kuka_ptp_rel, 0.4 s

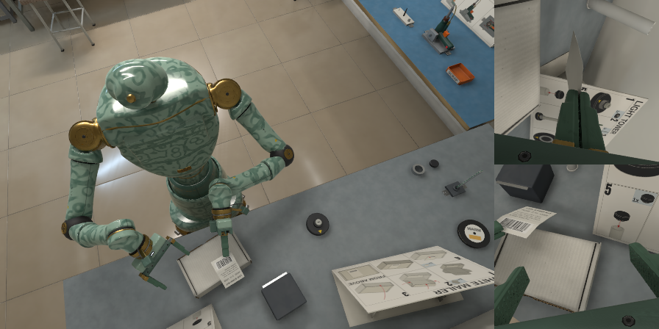R joints 63 30 -41 112 87 -106 -129, 559 -101 230, 50 40 -77, 63 -78 0, 109. L joints 56 31 -65 121 30 -88 9, 555 64 170, 85 -24 -46, 50 9 86, 0. Torso joints 301. Base. Camera 785 121 1206, -45 11 -89, 33 94 -6

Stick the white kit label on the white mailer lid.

R: PTP_REL {A1 0.07, A2 -0.05, A3 -0.05, A4 0.02, A5 0.01, A6 -0.08, A7 0.11}
L: PTP_REL {A1 -3.11, A2 -9.73, A3 -2.76, A4 -0.47, A5 -3.56, A6 -10.34, A7 4.88}
